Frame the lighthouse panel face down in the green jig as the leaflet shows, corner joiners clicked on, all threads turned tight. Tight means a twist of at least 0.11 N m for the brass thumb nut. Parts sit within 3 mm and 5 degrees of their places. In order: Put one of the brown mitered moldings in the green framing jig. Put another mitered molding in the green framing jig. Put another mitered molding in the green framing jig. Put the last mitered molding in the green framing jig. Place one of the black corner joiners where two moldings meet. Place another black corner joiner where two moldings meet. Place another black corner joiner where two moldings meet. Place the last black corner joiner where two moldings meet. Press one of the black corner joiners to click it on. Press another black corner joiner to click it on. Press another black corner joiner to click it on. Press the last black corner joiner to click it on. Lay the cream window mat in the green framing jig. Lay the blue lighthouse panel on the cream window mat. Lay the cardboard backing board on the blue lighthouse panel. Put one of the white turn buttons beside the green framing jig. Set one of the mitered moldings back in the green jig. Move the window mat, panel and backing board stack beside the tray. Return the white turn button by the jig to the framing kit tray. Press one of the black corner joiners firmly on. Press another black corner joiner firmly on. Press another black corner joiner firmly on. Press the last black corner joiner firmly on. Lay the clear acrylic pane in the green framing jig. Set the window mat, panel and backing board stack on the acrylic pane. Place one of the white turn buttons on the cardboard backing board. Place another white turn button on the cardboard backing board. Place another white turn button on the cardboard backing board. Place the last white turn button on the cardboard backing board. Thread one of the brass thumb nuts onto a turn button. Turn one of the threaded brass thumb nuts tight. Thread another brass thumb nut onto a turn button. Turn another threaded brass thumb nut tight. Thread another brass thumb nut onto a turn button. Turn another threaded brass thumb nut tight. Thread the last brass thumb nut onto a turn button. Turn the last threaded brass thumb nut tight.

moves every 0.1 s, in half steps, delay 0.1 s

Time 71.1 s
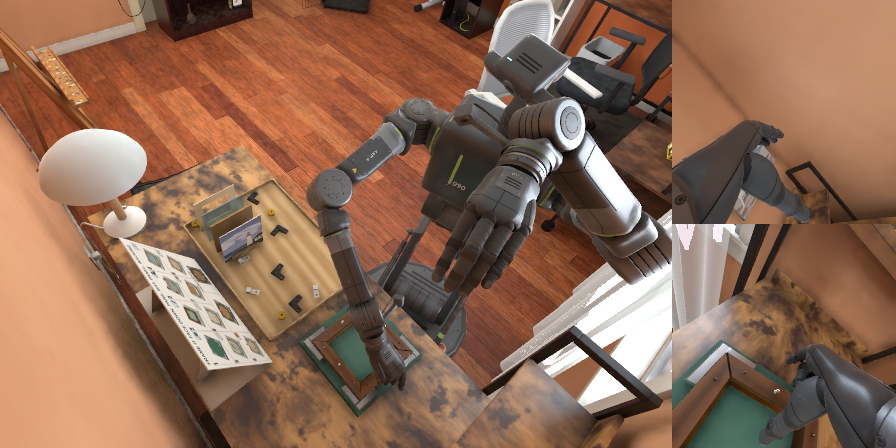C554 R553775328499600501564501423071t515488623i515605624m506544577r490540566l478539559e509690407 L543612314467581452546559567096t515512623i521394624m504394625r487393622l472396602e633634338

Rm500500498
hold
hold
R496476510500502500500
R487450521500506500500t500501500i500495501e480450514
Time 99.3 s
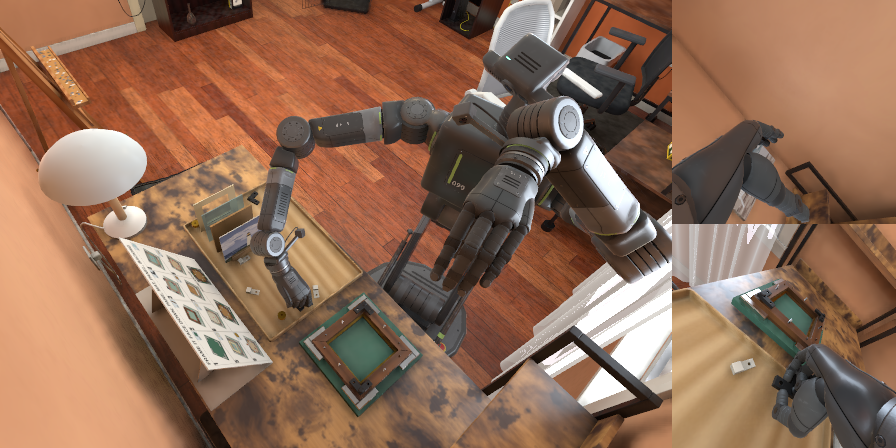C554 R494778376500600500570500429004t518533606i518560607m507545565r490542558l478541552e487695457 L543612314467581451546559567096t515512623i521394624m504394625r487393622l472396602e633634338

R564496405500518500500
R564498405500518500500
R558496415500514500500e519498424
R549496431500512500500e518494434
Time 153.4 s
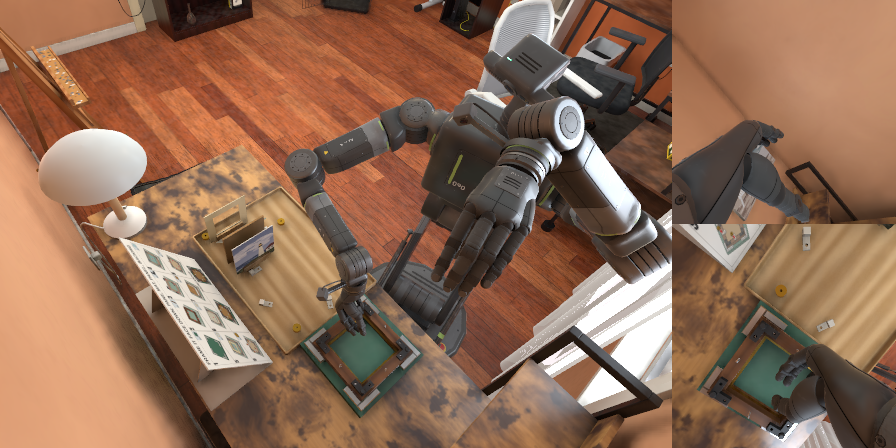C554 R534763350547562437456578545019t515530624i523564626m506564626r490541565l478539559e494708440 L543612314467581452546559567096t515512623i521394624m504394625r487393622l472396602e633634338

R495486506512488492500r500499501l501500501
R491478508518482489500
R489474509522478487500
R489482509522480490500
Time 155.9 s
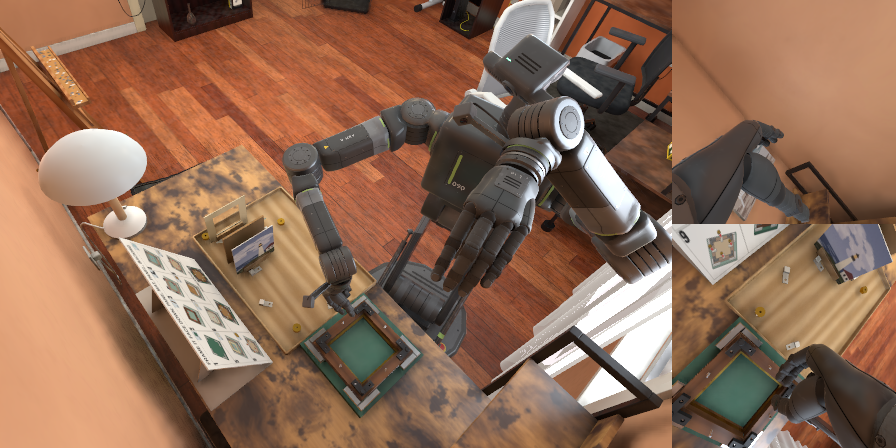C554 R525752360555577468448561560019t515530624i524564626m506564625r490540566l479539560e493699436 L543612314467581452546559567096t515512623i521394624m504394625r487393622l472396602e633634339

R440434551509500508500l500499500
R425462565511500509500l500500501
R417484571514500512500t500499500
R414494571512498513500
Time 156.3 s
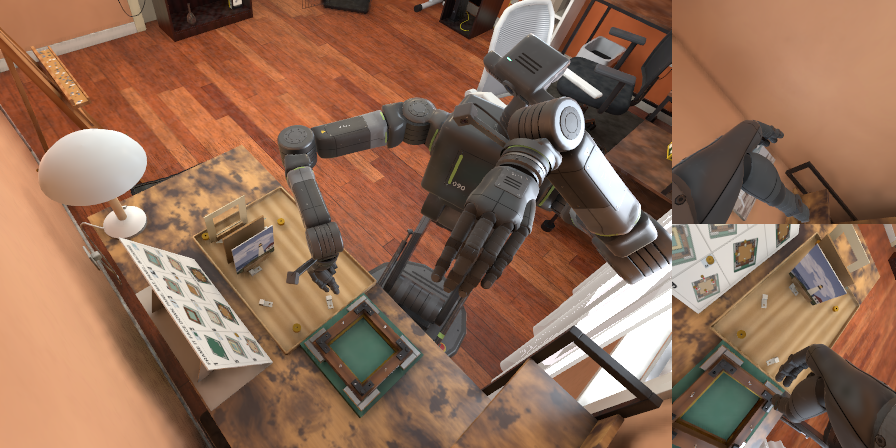C554 R512741371550582473445554564017t515531624i523563625m506563625r490540566l479539560e489690443 L543612314467581452546559567096t515512623i521394624m504394625r487393622l472396602e633634338

R414498571512498513500
R415498570514500512500e490482555
R415496570514500512500
R414496571514500512500
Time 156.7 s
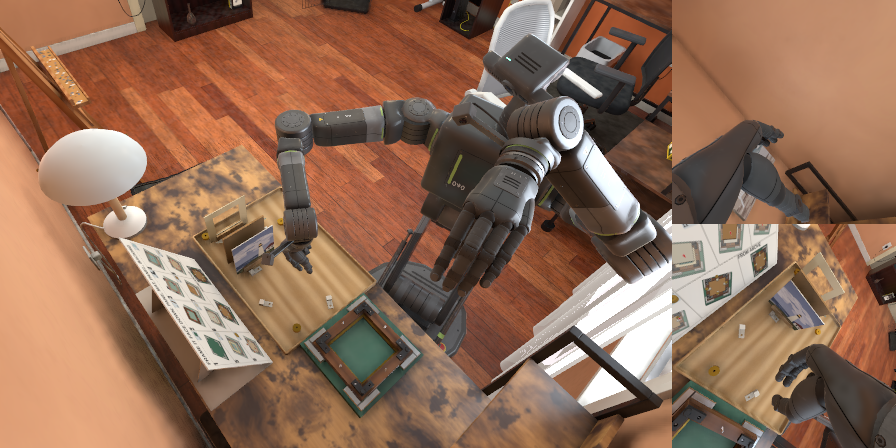C554 R494741386543588481441544568018t515530624i523563625m506563625r490540566l479539560e486687454 L543612314467581452546559567096t515512623i521394624m504394625r487393622l472396602e633634338

R416496572514500515500
R416498572514500515500
R417498571514500512500
R415496570514500512500
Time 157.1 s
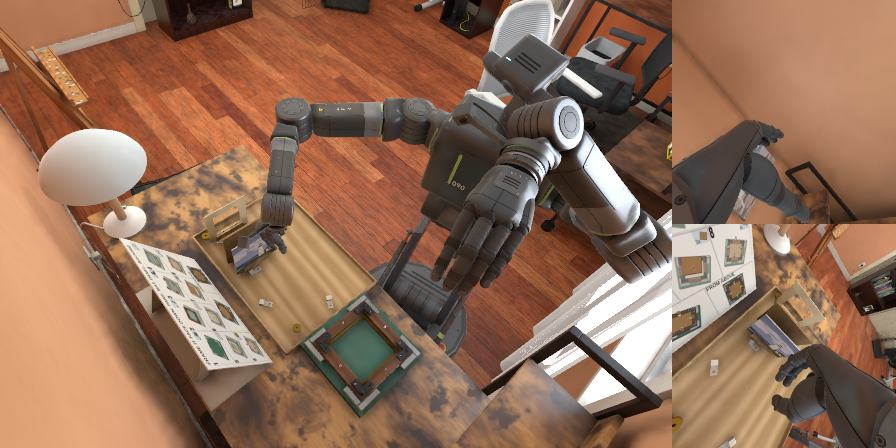C554 R474741402535593490437531571018t515530624i523563625m506563625r490540566l479539560e485685466 L543612314467581451546559567096t515512623i521394624m504394625r487393622l472396602e633634338

R415496570514500512500e501486533
R415496570515500513500
R415496570514500512500
R416498572514500512500
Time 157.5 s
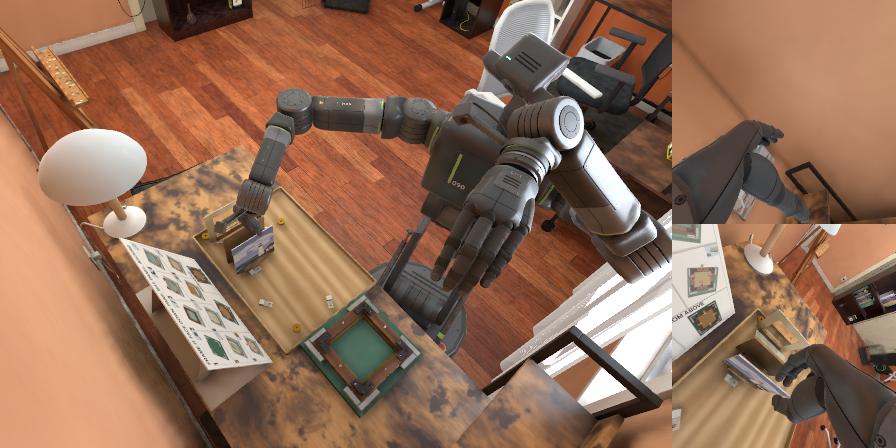C554 R456741417528596499435519574018t515530624i523563625m506563625r490540566l479539560e485683472 L543612314467581451546559567096t515512623i521394624m504394625r487393622l472396602e633634338

R417498571512500513500
R415498570514500515500
R415496570515500513500
R421500566514500512500
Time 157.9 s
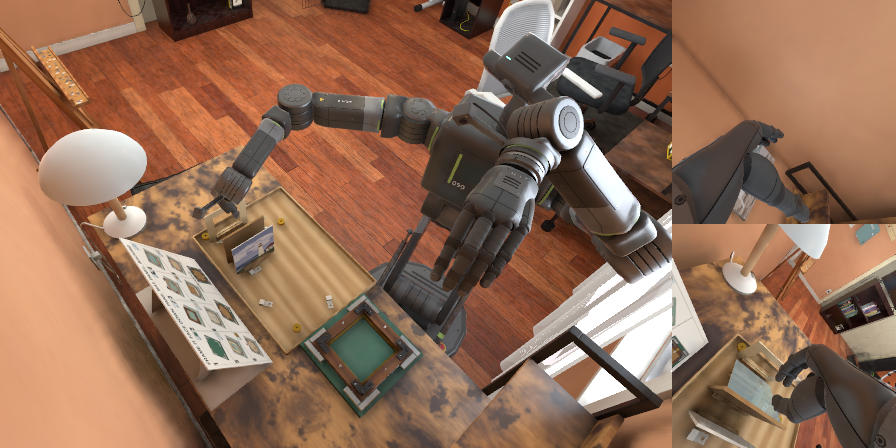C554 R438741431520598508434507575018t515530624i523563625m506563625r490540566l479539560e486683476 L543612314467581451546559567096t515512623i521394624m504394625r487393622l472396602e633634338

R440516551511500509500e500500500
R464532532508500507500
R485526514
R496508505
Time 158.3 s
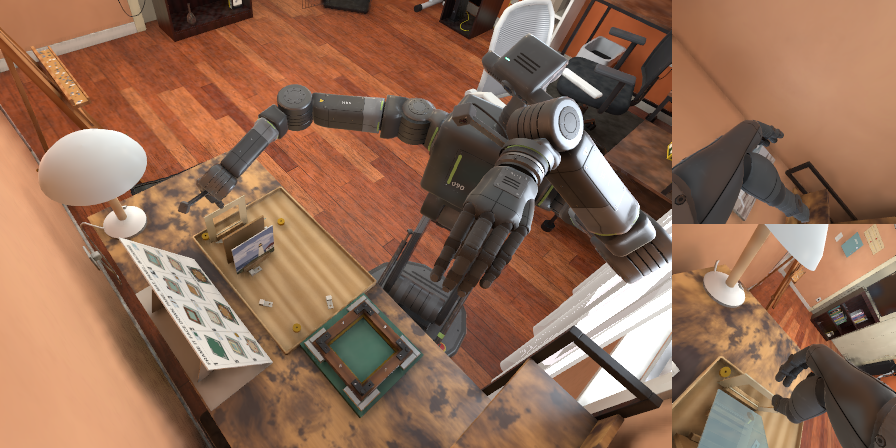C554 R429745439517598514434500575018t515530624i523563625m506563625r490540566l479539560e486683476 L543612314467581452546559567096t515512623i521394624m504394625r487393622l472396602e633634338

hold
R503496500
hold
hold
R505510497
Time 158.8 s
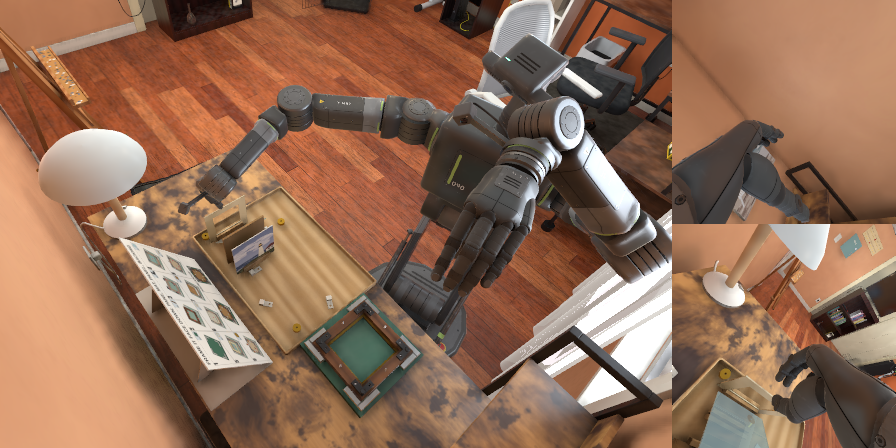C554 R429746439516598514434500575018t515530624i523563625m506563625r490540566l479539560e486684475 L543612314467581451546559567096t515512623i521394624m504394625r487393622l472396602e633634338

R508522494
R508528494
R505526497
R503526500
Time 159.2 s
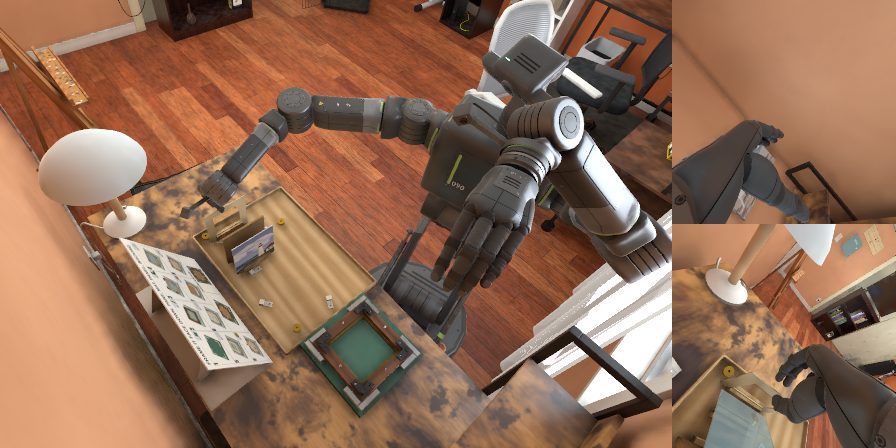C554 R429750438516598514434500575018t515530624i523563625m506563625r490540566l479539560e486686474 L543612314467581452546559567096t515512623i521394624m504394625r487393622l472396602e633634338

R503524503
R504514501
hold
R503498500
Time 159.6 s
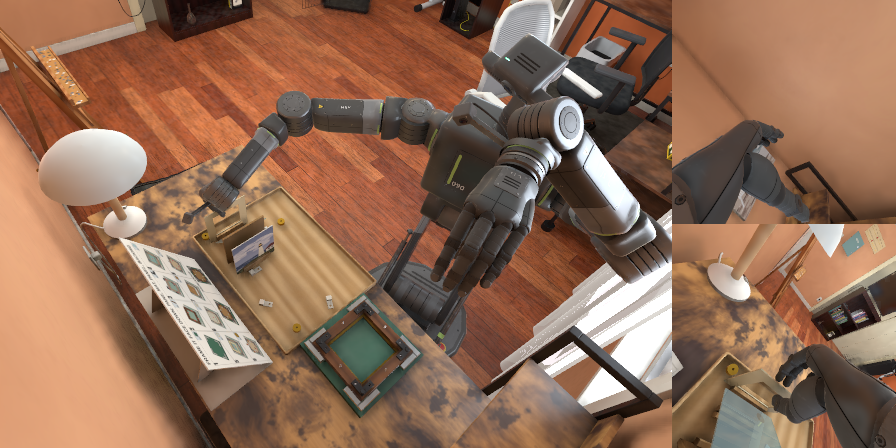C554 R429755438516598514434500575018t515530624i523563625m506563625r490540566l479539560e486687473 L543612314467581452546559567096t515512623i521394624m504394625r487393622l472396602e633634338

Rt500503500i500498500m500497500
Rt500505500i500496500m500495500
Ri500496500m500494500
Rt500504500i500495500m500494500
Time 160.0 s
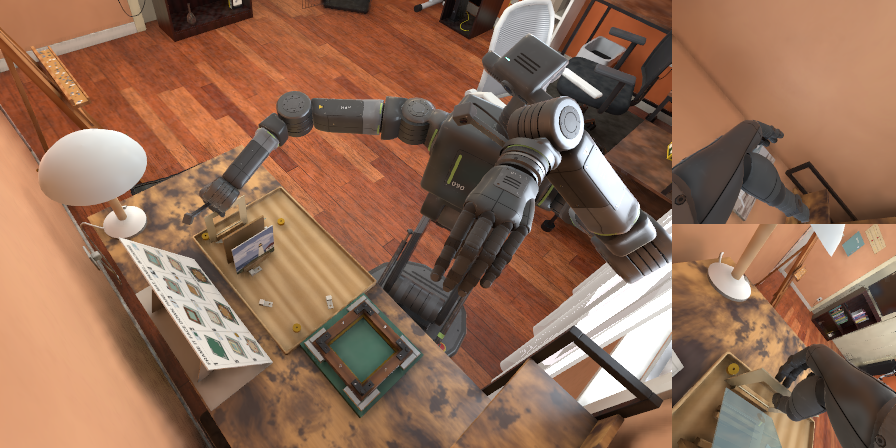C554 R429755438516598514434500575010t515534624i524560625m506558626r490540566l479539560e486687473 L543612314467581451546559567096t515512623i521394624m504394625r487393622l472396602e633634338

Rt500504500i500495500m500494500
Rt500504500i500495500m500494500
Rt500504500i500495500
Rt500504500i500495500m500499499
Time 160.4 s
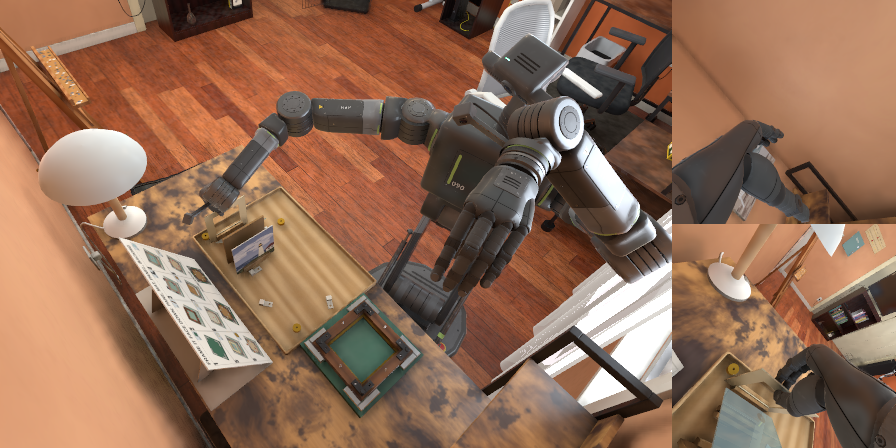C554 R429755438516598514434500575000t515538625i524554626m507553626r490540566l479539560e486687473 L543612314467581451546559567096t515512623i521394624m504394625r487393622l472396602e633634338

Rt501505498i500498499m499496498l500500499
Rt501512495i498495497m499492496r500500498l500500497
Rt502519491i497492495m499489494r500500497l501500497
Rt502520492m499489494r500500497
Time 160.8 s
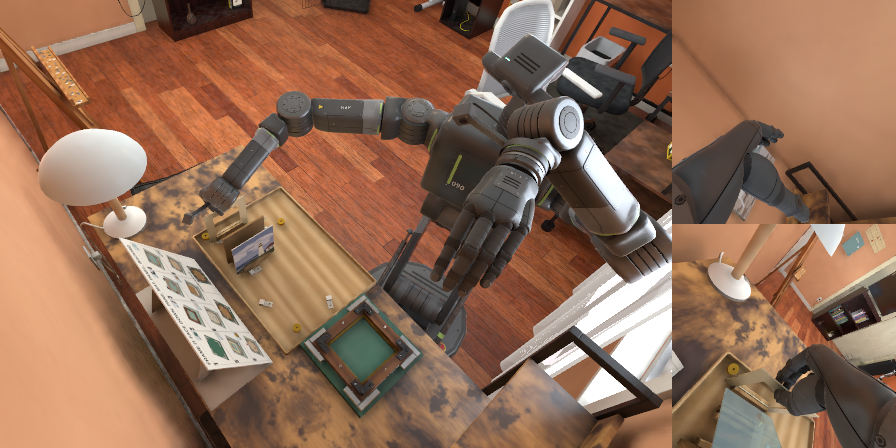C554 R429755438516598514434500575000t515540624i523552625m506552626r490540564l479539558e486687473 L543612314467581452546559567096t515512623i521394624m504394625r487393622l472396602e633634338

Ri499492497m499489494r500500497l501501497
Ri499492497r500500497
R503496500r500500497l500500498
Rr500500497l500500498
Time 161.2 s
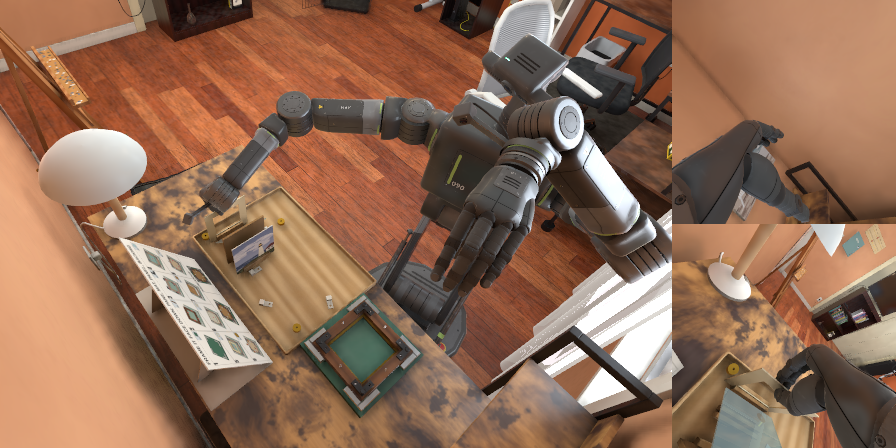C554 R429755438516598514434500575000t515540624i524552625m507552625r490540560l479540555e486687473 L543612314467581451546559567096t515512623i521394624m504394625r487393622l472396602e633634338

hold
Rr500501497l500501498
hold
hold
R504496498r500501499l500501499
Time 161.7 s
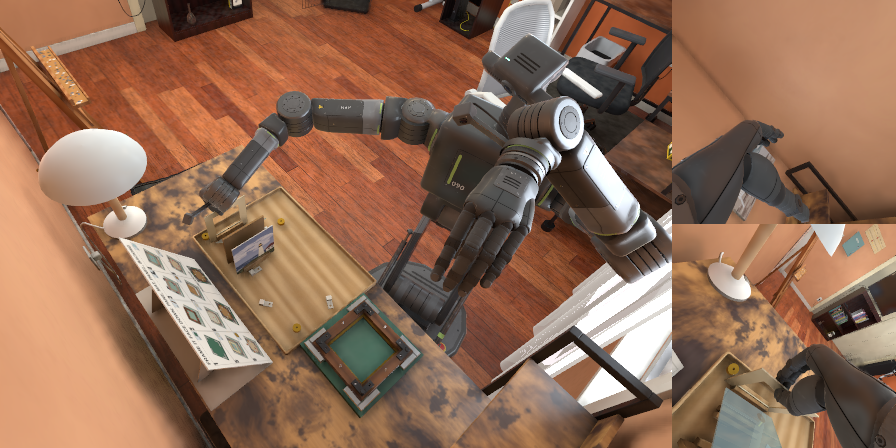C554 R429755438516598514434500575000t515540624i524552625m507552625r490541557l478541552e486687473 L543612314467581451546559567096t515512623i521394624m504394625r487393622l472396602e633634338

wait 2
Rr499501499
R501492498
R503476500
R503458500
R503448500
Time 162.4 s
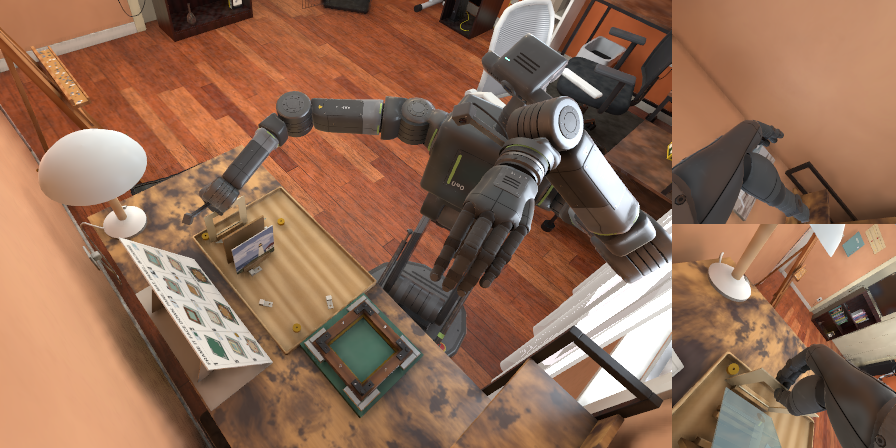C554 R429754438516598514434500575000t515540624i524552625m507552625r490542556l478542551e486687473 L543612314467581452546559567096t515512623i521394624m504394625r487393622l472396602e633634338

R503444503
R503428503
R502410501e501468508
R502396501
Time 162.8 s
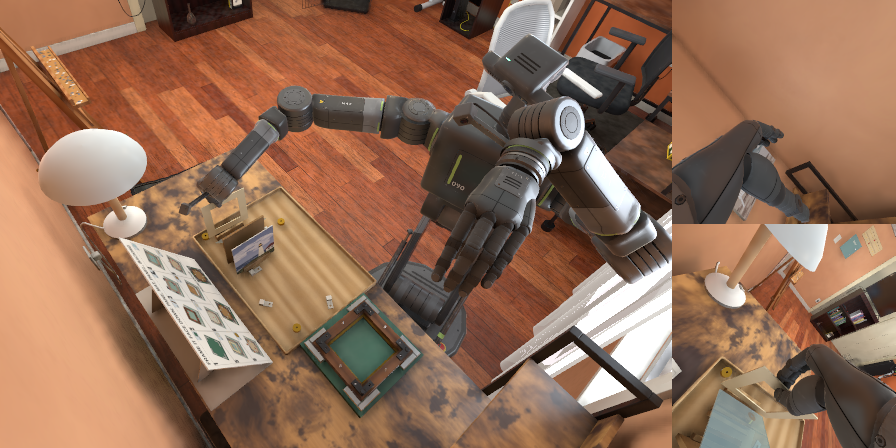C554 R429740438516598514434500575000t515540624i524552625m507552625r490542556l478542551e486682476 L543612314467581452546559567096t515512623i521394624m504394625r487393622l472396602e633634338

R506386500
R516392490498500499500
R527404478497500497500e501458493 Le497500500
R548436460492500493500e504450490
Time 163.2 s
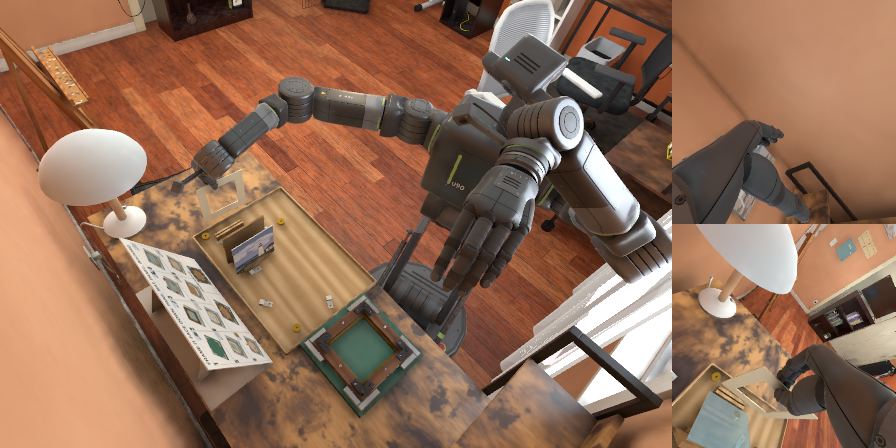C554 R431719437516598513434501575000t515540624i524552625m507552625r490542556l478542551e486675476 L543612314467581451546559567096t515512623i521394624m504394625r487393622l472396602e633634338

R571466440489500491500e503448484
R584490428488500489500e503460481
R587498425486500488500e501474477
R587498425486500488500e501480474
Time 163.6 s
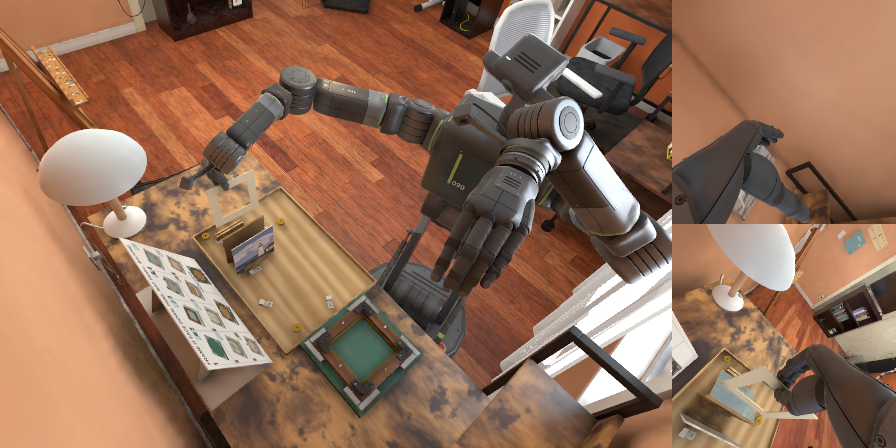C554 R442713426521598507434509575000t515540624i524552625m507552625r490542556l478542551e486668474 L543612314467581452546559567096t515512623i521394624m504394625r487393622l472396602e633635338

R590498424488500487500e502478470
R590498424488500487500e505468464
R591498423485502487500e509454463
R589504426485502487500e507466461
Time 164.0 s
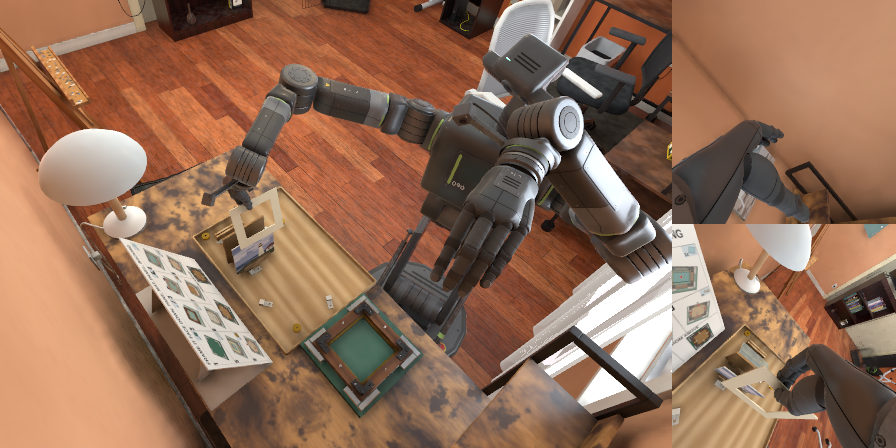C554 R462713409529596498435522573000t515540624i524552625m507552625r490542556l478542551e487660466 L543612314467581451546559567096t515512623i521394624m504394625r487393622l472396602e633634338

R587508425485500487500e504484459
R587516425485500487500e501500459
R587522425485500487500e503502457
R584528428483500486500
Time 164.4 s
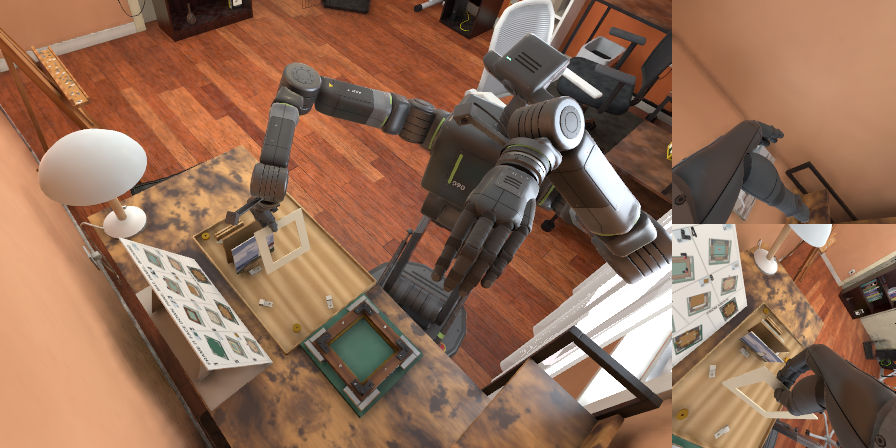C554 R479716394537592488438534571000t515540624i524552625m507552625r490542556l478542551e488658458 L543612314467581451546559567096t515512623i521394624m504394625r487393622l472396602e633634338

R583532429483500486500
R582538431483500486500
R580542432483500486500
R580544432482500484500
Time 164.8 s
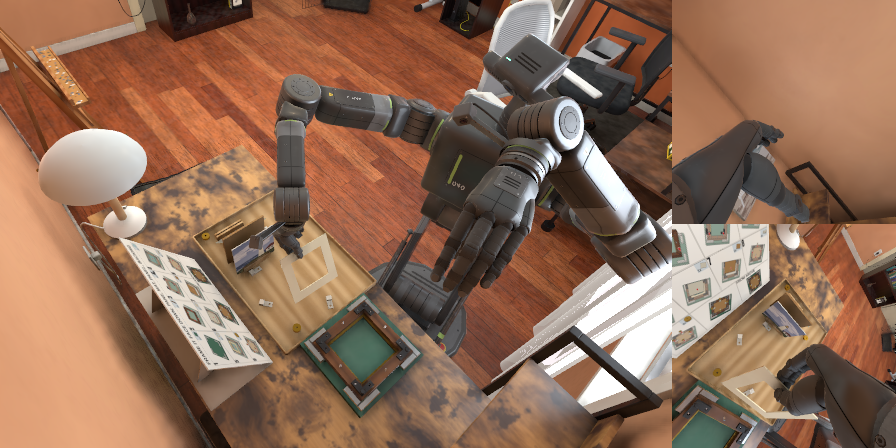C554 R493722381544587480441545567000t515540624i524552625m507552625r490542556l478542551e488660451 L543612314467581452546559567096t515512623i521394624m504394625r487393622l472396602e633634338

R580546432482500484500e506522457
R579546434483500486500
R579546434483500486500
R578546432483500486500t502519492i498493497m498488494r500501500
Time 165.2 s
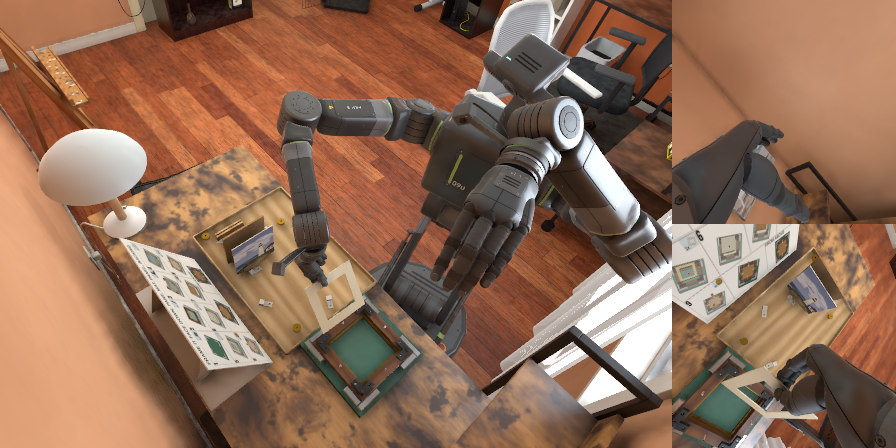C554 R509731366553579470447558561000t515540624i524552625m507552625r490542556l478542551e490665442 L543612314467581451546559567096t515512623i521394624m504394625r487393622l472396602e633634338

R579548431482500487500
R574548437484500488500
R563546446486500488500e517530456
R542546465489500491500
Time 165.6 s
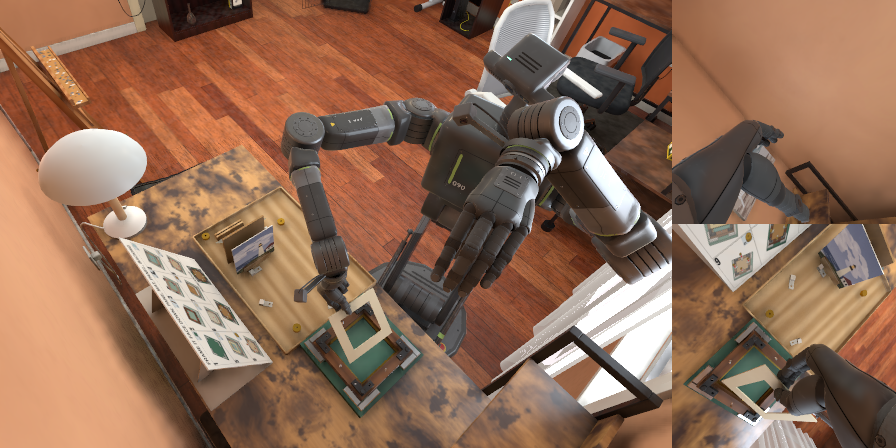C554 R526742351561570462453570553000t516540624i523553625m508551626r490543556l478542551e493674429 L543612314467581452546559567096t515512623i521394624m504394625r487393622l472396602e633634338

R520546483
R505534497
hold
R500502503
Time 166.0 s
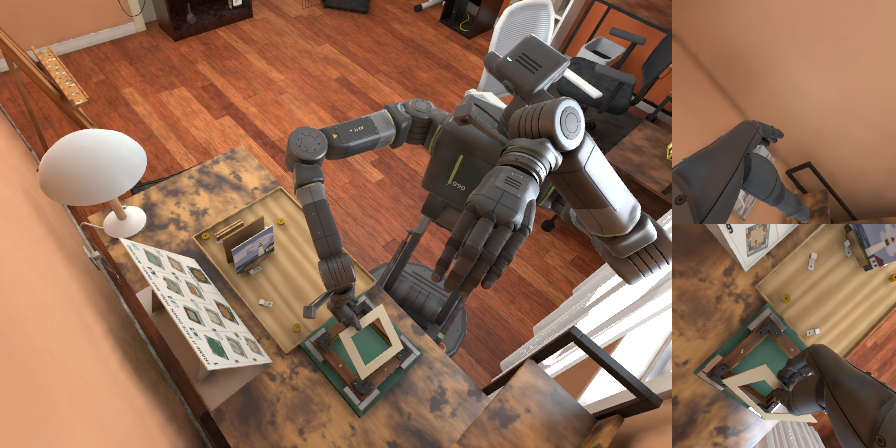C554 R530750347563566459455573551000t516540624i523553625m508551626r490543556l478542551e494678427 L543612314467581452546559567096t515512623i521394624m504394625r487393622l472396602e633634338

hold
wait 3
R502498501
hold
hold
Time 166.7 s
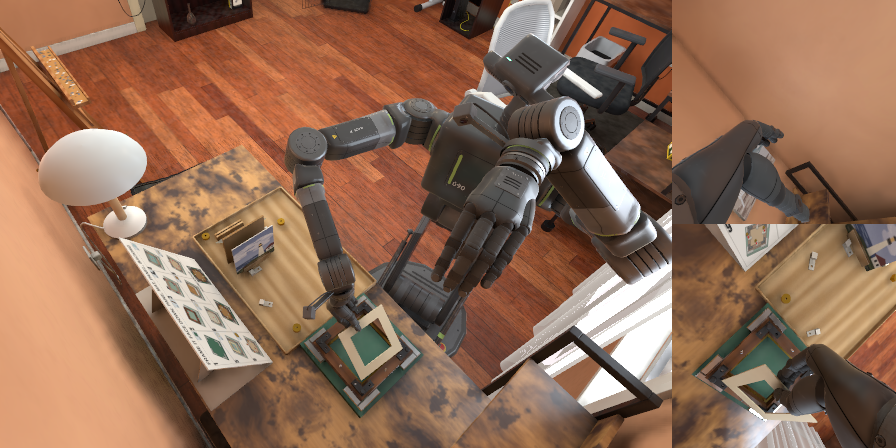C554 R530750348563566459455573551000t516540624i523553625m508551626r490543556l478542551e494678427 L543612314467581452546559567096t515512623i521394624m504394625r487393622l472396602e633634338

R502508504496494507500
R502518507494488513500
R501524508492486515500
R500522506492488512500
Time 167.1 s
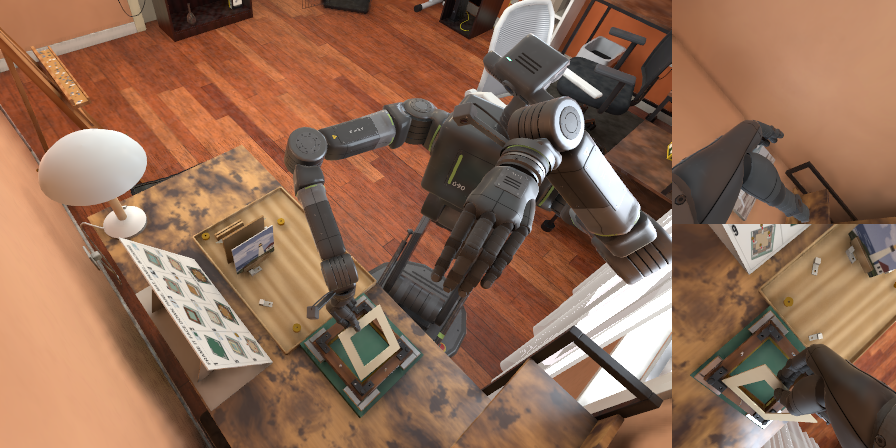C554 R530753348561569461449572547000t516540624i523553625m508551626r490543556l478542551e494678427 L543612314467581452546559567096t515512623i521394624m504394625r487393622l472396602e633634338

R500518506493494505500
R503514505494498500500
R503512505497500497500
R502512504500500494500t501519492i499493498m497488493
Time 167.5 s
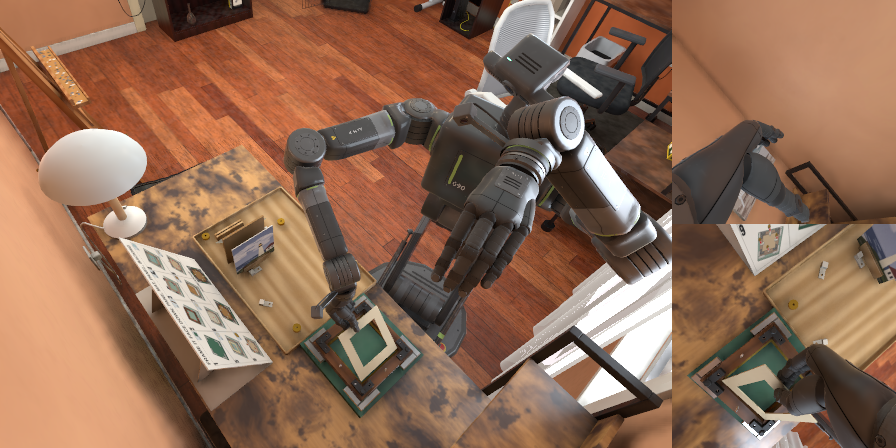C554 R530757349561569460445572541000t516540624i523553625m508551626r490543556l478542551e493679429 L543612314467581452546559567096t515512623i521394624m504394625r487393622l472396602e633634338

R500512500501500493500
R498514496501500493500
R500514494501500493500
R501512493500500494500
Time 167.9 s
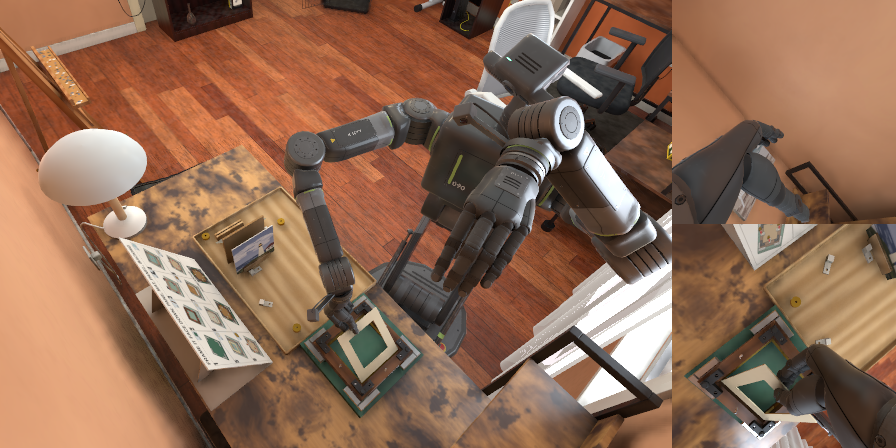C554 R530760349564566461448575542000t516540624i524553625m509551625r490543556l478542551e493682429 L543612314467581452546559567096t515512623i521394624m504394625r487393622l472396602e633634338

R502504494498500496500
hold
hold
R503498503
hold
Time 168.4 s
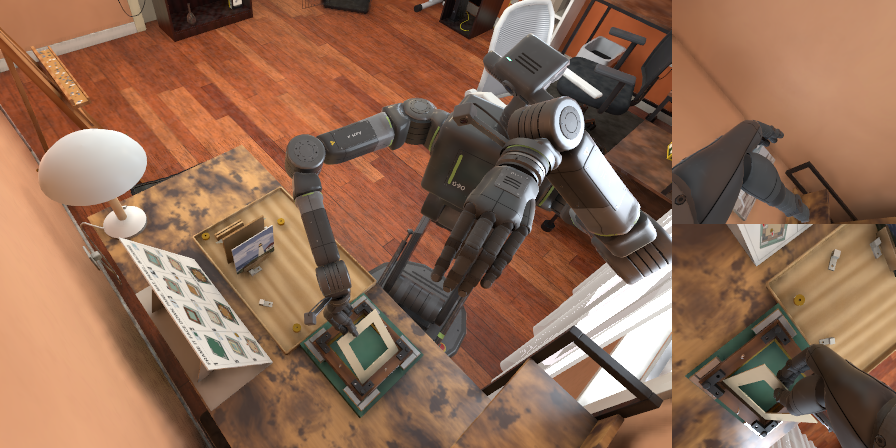C554 R530761348565564460450576541000t516540624i524553625m509551625r490543556l478542551e494684429 L543612314467581452546559567096t515512623i521394624m504394625r487393622l472396602e633634338

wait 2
Rt500518493i499495498
Rt500508497i499498499m498495497
Rt500499500i500501500m500501500
Rt500499500
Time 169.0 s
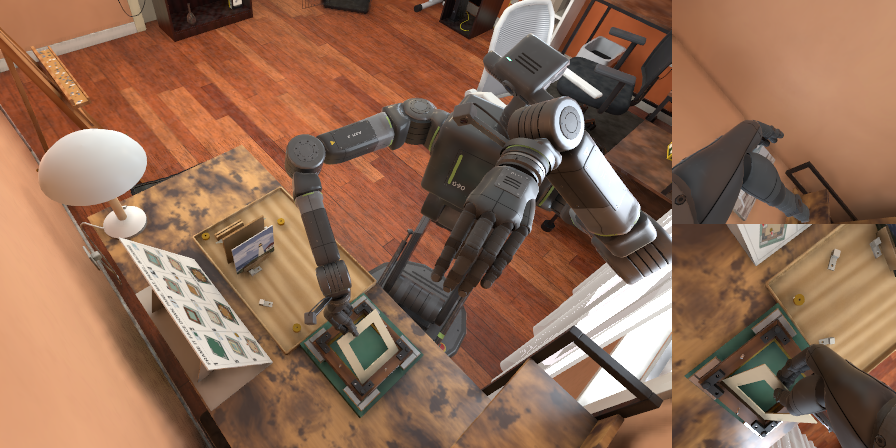C554 R530761348565564460450576541000t516539624i524554626m508552626r490543556l478542551e494684429 L543612314467581452546559567096t515512623i521394624m504394625r487393622l472396602e633634338

Rt500499500i500501500m501501500
Rt500498500i500502500m500502500
Rt500497500i500504500m500504500
Rt499490500i500509500m500512500r500498503l501498502
Rt499492500m499510499r500497504l501498503
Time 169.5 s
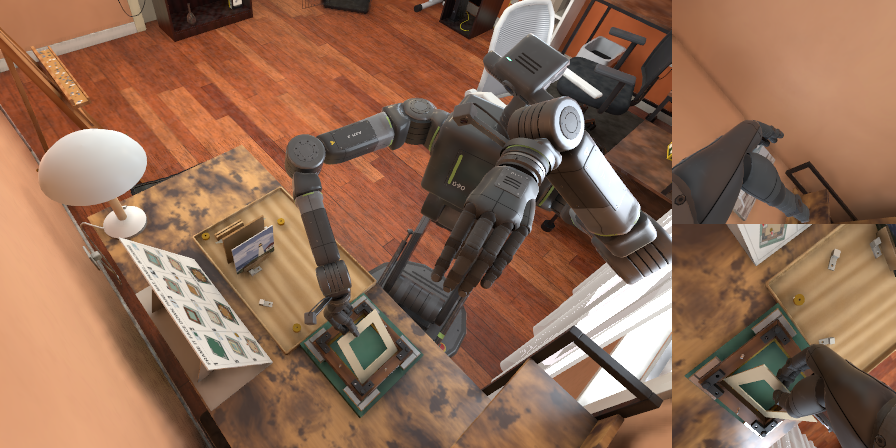C554 R530761348566564460450576541006t516536624i524557626m509556626r490543556l478542551e494684429 L543612314467581452546559567096t515512623i521394624m504394625r487393622l472396602e633634338

Rt499496500m498506499r500500505l500498506
Rr500500504
Rr500500502
Rr500500502l501500502
